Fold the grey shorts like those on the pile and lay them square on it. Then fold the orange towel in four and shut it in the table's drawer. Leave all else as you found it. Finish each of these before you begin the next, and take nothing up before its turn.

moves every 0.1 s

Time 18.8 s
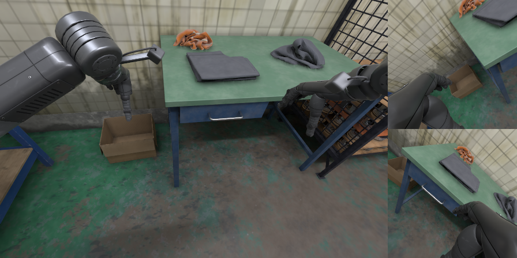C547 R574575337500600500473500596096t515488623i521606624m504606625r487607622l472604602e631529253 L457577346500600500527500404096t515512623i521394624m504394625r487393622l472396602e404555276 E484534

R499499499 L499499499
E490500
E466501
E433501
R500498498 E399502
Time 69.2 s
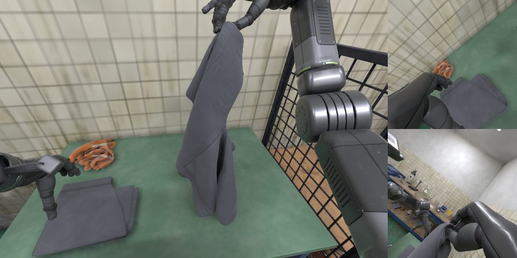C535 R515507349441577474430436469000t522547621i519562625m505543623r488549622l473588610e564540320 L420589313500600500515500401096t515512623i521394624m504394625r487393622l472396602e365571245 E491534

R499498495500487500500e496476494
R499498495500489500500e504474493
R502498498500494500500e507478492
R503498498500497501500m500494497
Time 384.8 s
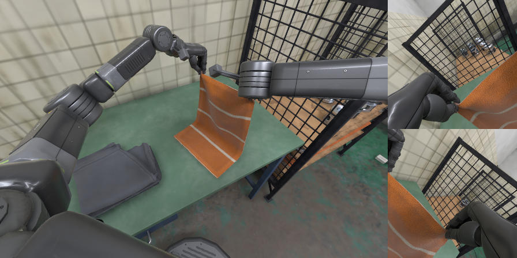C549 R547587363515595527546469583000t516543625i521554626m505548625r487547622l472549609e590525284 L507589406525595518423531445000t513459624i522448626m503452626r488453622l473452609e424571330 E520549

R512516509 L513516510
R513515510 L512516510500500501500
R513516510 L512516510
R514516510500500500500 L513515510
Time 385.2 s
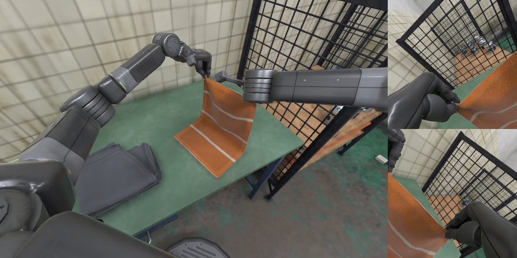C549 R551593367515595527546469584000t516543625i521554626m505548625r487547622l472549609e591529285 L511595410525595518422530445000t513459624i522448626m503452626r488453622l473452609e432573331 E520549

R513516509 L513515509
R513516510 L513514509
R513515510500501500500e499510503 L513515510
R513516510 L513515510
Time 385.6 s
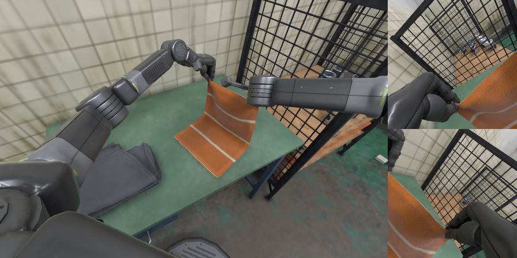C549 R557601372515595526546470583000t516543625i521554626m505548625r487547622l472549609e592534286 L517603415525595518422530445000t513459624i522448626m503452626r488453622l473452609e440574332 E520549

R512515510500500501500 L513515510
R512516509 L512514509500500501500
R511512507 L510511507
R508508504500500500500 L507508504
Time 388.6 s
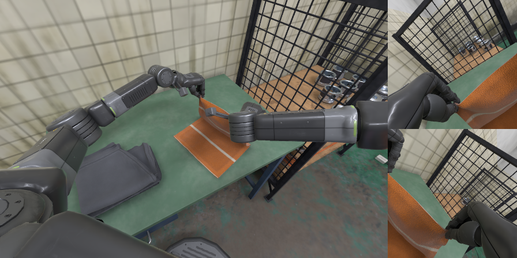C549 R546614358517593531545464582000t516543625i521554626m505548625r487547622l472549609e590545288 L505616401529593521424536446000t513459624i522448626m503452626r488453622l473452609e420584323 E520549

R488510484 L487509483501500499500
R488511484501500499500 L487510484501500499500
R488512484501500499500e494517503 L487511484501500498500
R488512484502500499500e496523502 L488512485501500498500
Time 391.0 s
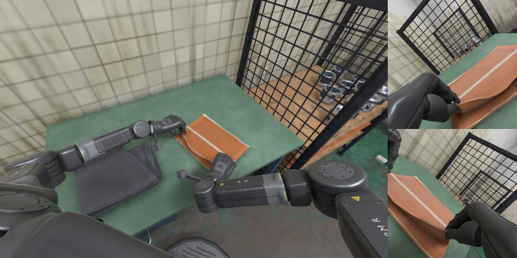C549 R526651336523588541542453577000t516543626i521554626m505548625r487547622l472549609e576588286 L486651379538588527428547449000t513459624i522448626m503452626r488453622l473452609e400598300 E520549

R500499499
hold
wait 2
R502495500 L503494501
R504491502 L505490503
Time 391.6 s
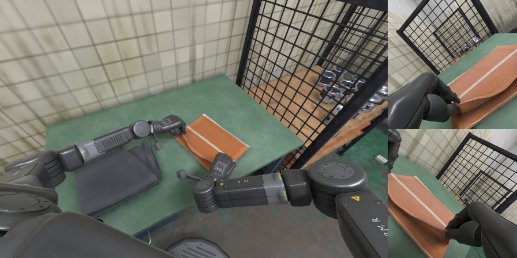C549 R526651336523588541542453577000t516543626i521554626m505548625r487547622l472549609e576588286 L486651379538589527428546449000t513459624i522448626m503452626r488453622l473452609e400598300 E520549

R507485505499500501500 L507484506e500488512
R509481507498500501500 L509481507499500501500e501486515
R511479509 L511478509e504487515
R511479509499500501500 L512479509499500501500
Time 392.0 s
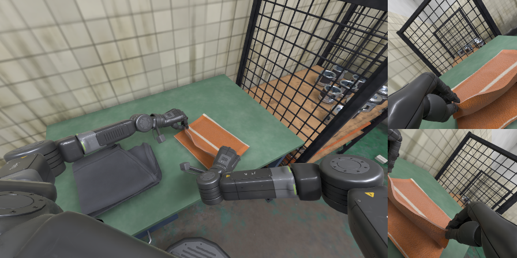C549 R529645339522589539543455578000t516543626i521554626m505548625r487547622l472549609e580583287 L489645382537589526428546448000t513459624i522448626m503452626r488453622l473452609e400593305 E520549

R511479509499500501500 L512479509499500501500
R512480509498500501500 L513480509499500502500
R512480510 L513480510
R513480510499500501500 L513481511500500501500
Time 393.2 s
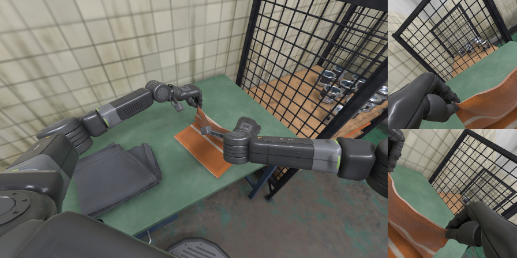C549 R544623353518593533544462581000t516543625i521554626m505548625r487547622l472549609e594566285 L505624397532592522425538447000t513459624i522448626m503452626r488453622l473452609e416587320 E520549

R515484512498500501500e508486498 L516484513499500502500
R515484513498500501500e506486499 L515485513
R515485513499500501500e506489498 L516485513499499502500
R515485513499500501500e505491498 L515486513
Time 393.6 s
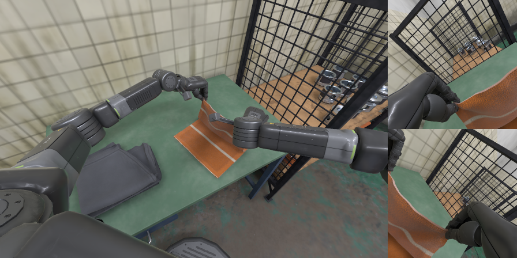C549 R550617359517594531545465582000t516543625i521554626m505548625r487547622l472549609e597561284 L510618403529593520424536446000t513459624i522448626m503452626r488453622l473452609e424584325 E520549

R514485513499500501500e505490498 L515486513500500501500
R514487512 L514488512500500501500
R509495507 L510494508
R504503502 L504502503
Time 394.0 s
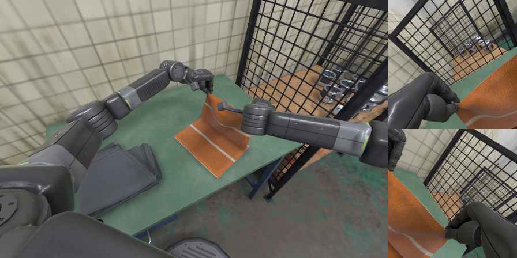C549 R555613364517594529545466582000t516543625i521554626m505548625r487547622l472549609e599558283 L516614408528594520423534446000t513459624i522448626m503452626r488453622l473452609e432581328 E520549

R498512496501500500500 L498512496501500499500
R494517491 L495516492
R491519488502500499500 L492518489501500499500
R490518488 L491517489501500498500
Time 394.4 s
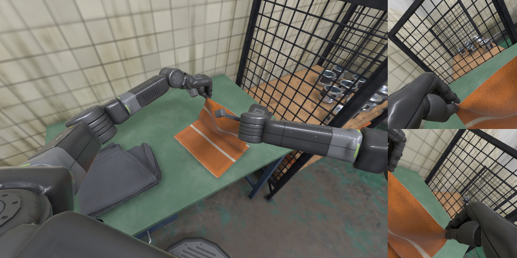C549 R553619362517594531545465582000t516543625i521554626m505548625r487547622l472549609e598562283 L514620406529593521424536446000t513459624i522448626m503452626r488453622l473452609e429585326 E520549

R489518487502500499500e492511503 L489517488
R488517487 L488516487501500499500
R487515486501500499500 L488513487501500499500
R487514486501500499500 L488513486501500499500
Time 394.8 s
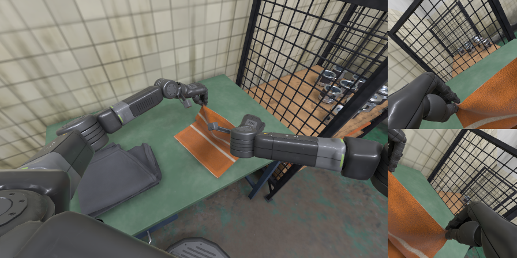C549 R548627357518593533545463581000t516543625i521554626m505548625r487547622l472549609e595567284 L509628401531593522424538447000t513459624i522448626m503452626r488453622l473452609e423589322 E520549

R486514485502500499500 L487513487501500498500
R486515486 L487514486
R487515486502500499500e490510503 L487514486501500498500
R488515487502500499500 L488514487e485504490
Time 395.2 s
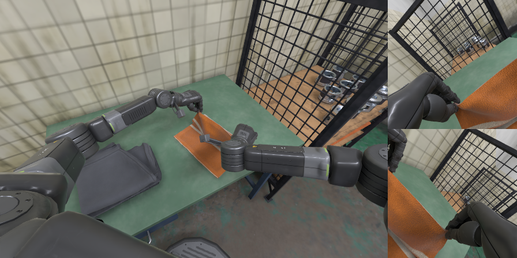C549 R543633352519592535544460581000t516543625i521554626m505548625r487547622l472549609e591572285 L504633396533592523425540447000t513459624i522448626m503452626r488453622l473452609e417592317 E520549

R488515486502500499500 L488515487502499498500
R488516486502500499500 L489514487
R488516486502500499500 L488516486501500498500
R488517486502500499500 L488515488501500498500
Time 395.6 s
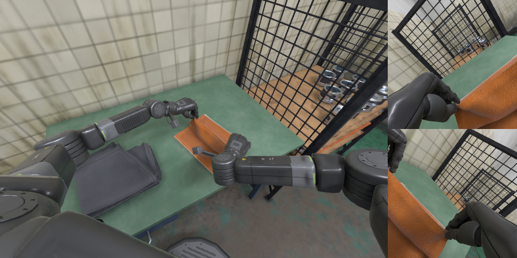C549 R538639347521590537543457579000t516543625i521554626m505548625r487547622l472549609e587578286 L499640392535590525426543448000t513459624i522448626m503452626r488453622l473452609e411594313 E520549

R488517487502500499500 L488516488501500498500
R488516488502500499500 L489515488
R488517487502500499500e485513500 L489516488502500499500
R489517488 L490515488502500498500
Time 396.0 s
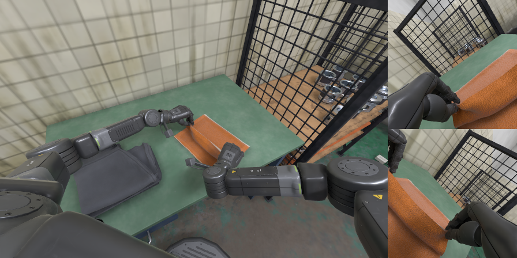C549 R533647342522589539543455578000t516543625i521554626m505548625r487547622l472549609e582584285 L494647387537589526427546449000t513459624i522448626m503452626r488453622l473452609e407597308 E520549

R492513491502500500500 L492513490
R495510493 L495509493
R498504496501500500500
R499501498 L500500498
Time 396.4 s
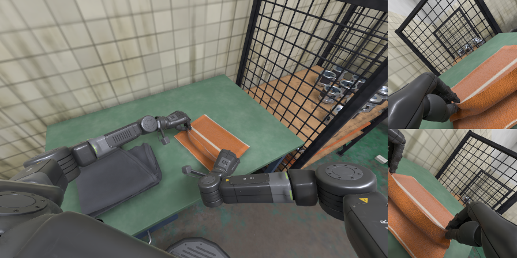C549 R530651340522589541543453578000t516543625i521554626m505548625r487547622l472549609e579588285 L492651385539588527428547449000t513459624i522448626m503452626r488453622l473452609e407600304 E520549

hold
hold
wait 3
R500499497 L499499498
R498500496501500499500 L498500496501500499500
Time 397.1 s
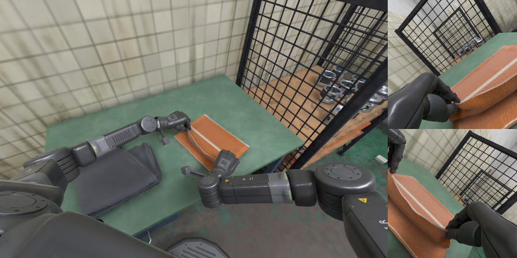C549 R530652339522588541542453578000t516543625i521554626m505548625r487547622l472549609e579588285 L491651385539588527428547449000t513459624i522448626m503452626r488453622l473452609e406600304 E520549

R496502494 L495502494
R494503493502501499500 L494504492501500499500
R494504492503501499500 L493504492502500498500
R493504492503500498500 L493505491502500498500
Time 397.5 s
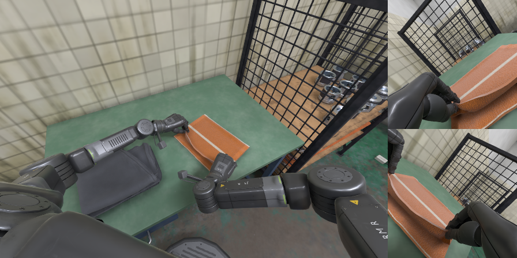C549 R527653337524587543542450576000t516543625i521554626m505548625r487547622l472549609e576590284 L489653382541587529429550450000t513459624i522448626m503452626r488453622l473452609e405603300 E520549

R494506492503500498500e492514495 L494506491502500497500
R494506493504500498500e493516492 L494505493502500497500
R496506494e494515492 L496506494502500497500
R497503496503500499500e496510494 L497503496502500498500
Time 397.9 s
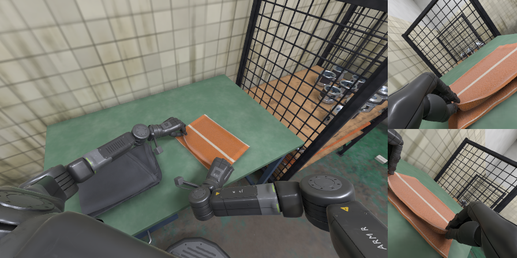C549 R525656335526584547541446574000t516543625i521554626m505548625r487547622l472549609e573596282 L487656380544584531431554452000t513459624i522448626m503452626r488453622l473452609e405608294 E520549

Re498507496 L499502497
hold
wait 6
Rt504539480i498479490m500492495r500502500l500501501 Lt507466482i496522489m502510494r500498500l499498500
Rt501518492i499492496m499502498r500508500l499508501 Lt504484492i498505497m501499497r500492500l497491501
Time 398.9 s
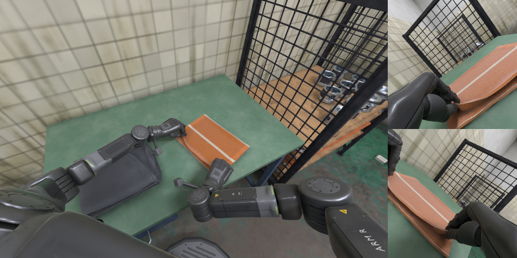C549 R525656335527584548541445573000t516543625i521554626m504548625r487547622l472550609e573597281 L486656380545584531431554452000t513459624i522448626m502452626r488453622l473451609e406609293 E520549

Rt499492499i500507499m500514500r499517500l499514501 Lt502506499i499492499m501488500r499480502l499484500
Rt499482499i500515500r500514500l500517500 Lt502514500i499486499m502484500r499483500l500483500
Rt499481499i499511499m501516501r501508499l501511500 Lt502518502i498487499m502485500r500489499
Rr501506500l501507499 Lt501514502i499489499m502488500r501496499l501494499
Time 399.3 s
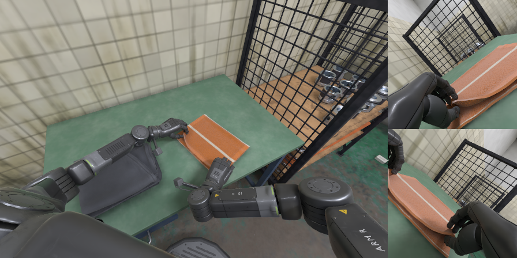C549 R525656335527584548541445573019t515531624i521566626m504562625r487563622l472566610e573597281 L486656380545584531431555452017t515469624i521436625m504437625r487435622l472434610e406609293 E520549

Rt500496500i500501499m500505500 Lt500505501i499493499m502492499
Ri500499500m499500500 Lt500499500m501495499
Rt500502500 Lt500498500m501497500l500499500
Rm500499500 Lt500491498m500499500
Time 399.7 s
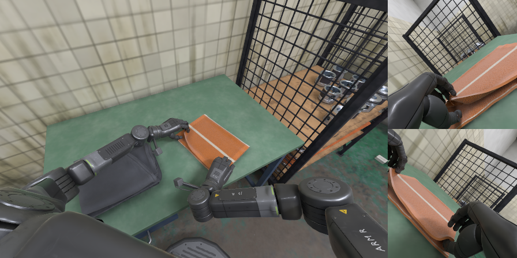C549 R525656335527584548541445573025t515527624i521567625m504566625r488567622l472569609e573597281 L486656380545584531431555452029t515473625i521428624m505429624r488434622l472432609e406609293 E520549

Rt500501500 Lt501483496i499507500m500504500l500500501
Lt500501500i500500501m499500501
Li500502501m500503501
Lt500504501m500499500r500501500l500501500
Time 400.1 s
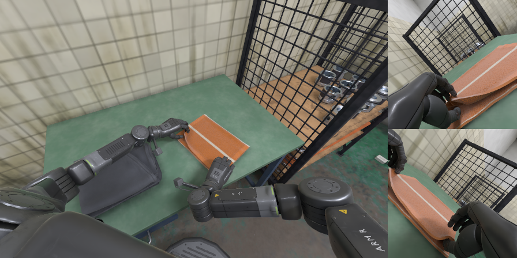C549 R525656335527584548541445573024t515527624i521566625m504566625r488567622l472569609e573597281 L486656380545584531431555452024t515470624i521430625m504431625r488434622l472432610e406609293 E520549

Lt500505501i500505500m500504500r500499500l500500499
hold
Li500505500r500499500
Lm500502500
Li499502500
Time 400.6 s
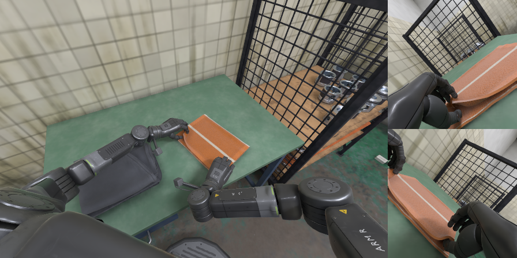C549 R525656335527584548541445573024t515527624i521566625m504566625r488567622l472569609e573597281 L486656380545584531431555452022t515473624i521435626m504436625r488433622l472432609e406609293 E520549

Lm500500501
R500499499
R499499499498500501500 L500499498499500501500i500500499m501498500
R498499497496500502500e503505496 L499498497498500503500
R497499496495500503500 L497497496497500505500i500499499m501498500
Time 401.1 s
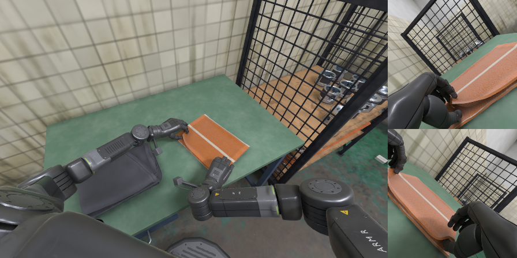C549 R524656334525586545541449575024t515527624i521566625m504566625r488567622l472569609e573598280 L486656379542586530430552451023t515473625i521435625m504435625r488433622l472432609e405608294 E520549

R496499494493500504500e504506494 L496498494495500507500
R494498494493499504500 L495498493495500507500m500498501e485470518
R493498493492499504500 L493497492495500507500e486469517
R492498492493500504500 L492498491495500507500i499500501
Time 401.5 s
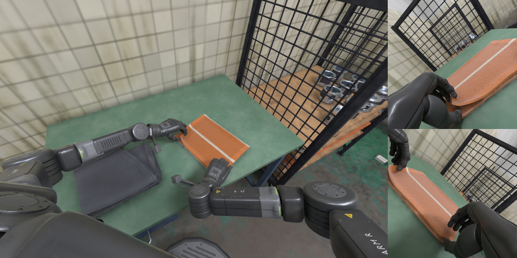C549 R521656332521591537543458580024t515527624i521566625m504566625r488567622l472569609e575599279 L483656377535590525426543448024t515473625i521434625m504434625r488433622l472432609e399597300 E520549

R491497491493500505500 L491498490495500507500m500499500
R491498490493500504500 L492498489495500506500
R492497490494500504500 L492496490496500506500
R492496491494500503500 L492495490496500506500e493487503
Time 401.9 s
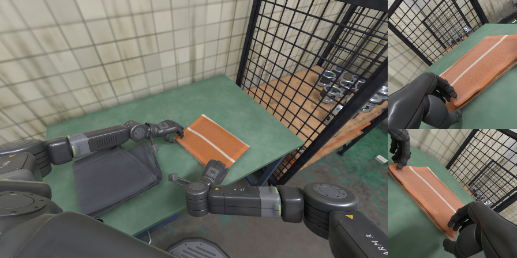C549 R517656328515595527546469584024t515527624i521566625m504566625r488567622l472569609e575600278 L479656373525595518422531445025t515473625i521433626m504433626r488433622l472432609e395589303 E520549

R493494492495500503500 L494493492496500505500
R495490494496500502500 L495490493497500504500i500502499
R496487495497500502500 L497487495498500503500m500501499
R498486497498500501500 L498484496499500502500
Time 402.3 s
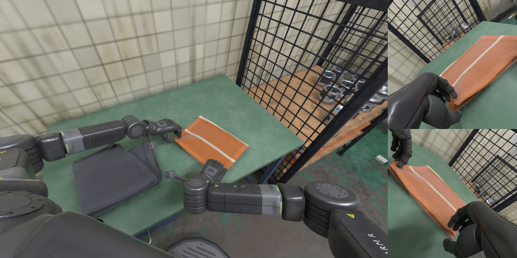C549 R515653326512597522546475585024t515527624i521566625m504566625r488567622l472569609e574599279 L477653371521597515421525444024t515473625i521433625m504433625r488433622l472432609e392585303 E520549

R498485497498500501500 L499484497499500502500
R499485497 L499484497
R499485498499500501500e500493505 L499484497499500501500
R499485498499500501500e501492506 L499485498499500501500m500500501
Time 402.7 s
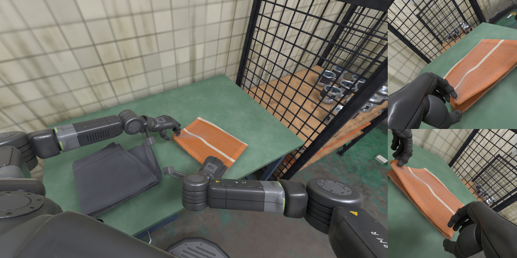C549 R514646325511598519547478586024t515527624i521566625m504566625r488567622l472569609e575597280 L476646370518597513420523444024t515473625i521434625m504434625r488433622l472432609e391582303 E520549

R500485498 L500485498499500501500
R500488498499500500500 L500489498
R500492499 L500491498m501499500
hold
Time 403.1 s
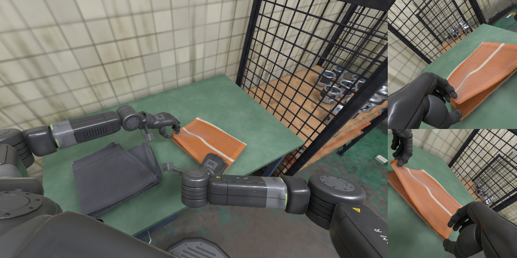C549 R514642325511598518547479586024t515527624i521566625m504566625r488567622l472569609e575595282 L475642369518598512420522444024t515473625i521434625m504434625r488433622l472432609e389580303 E520549

L501497499
Li500501500
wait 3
L502497501m500499500
L504496503
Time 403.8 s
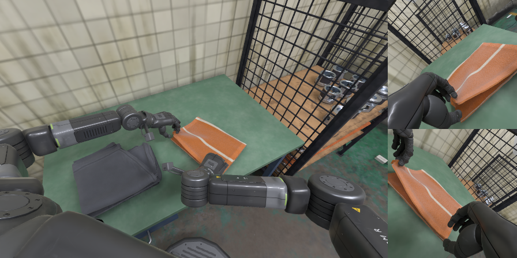C549 R514642325511598518547479586024t515527624i521566625m504566625r488567622l472569609e575595282 L476642370518598512420522444024t515473625i521434625m504433625r488433622l472432609e390580303 E520549

L506494507
L507493509500500501500
L507492511
L507492511i499501500m499500501
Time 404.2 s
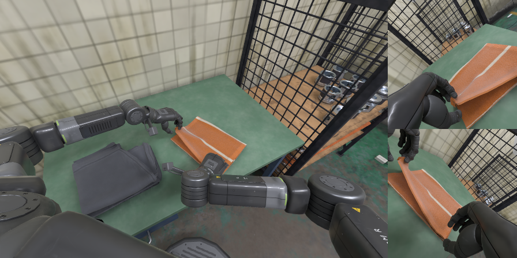C549 R514642325511598518547479586024t515527624i521566625m504566625r488567622l472569609e575595282 L478640374517598512420521444024t515473625i521434625m504433625r488433622l472432609e392581305 E520549

L507493511
L508493511500499500500
L508493510
L508493511
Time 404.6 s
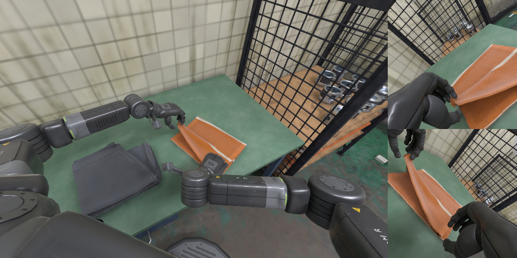C549 R514642325511598518547479586024t515527624i521566625m504566625r488567622l472569609e575595282 L481637378517598512421521443024t515473625i521434626m503434626r488433622l472432609e396582309 E520549

L508493511m501499500
L508494511
L508493511
L507495510m500499500
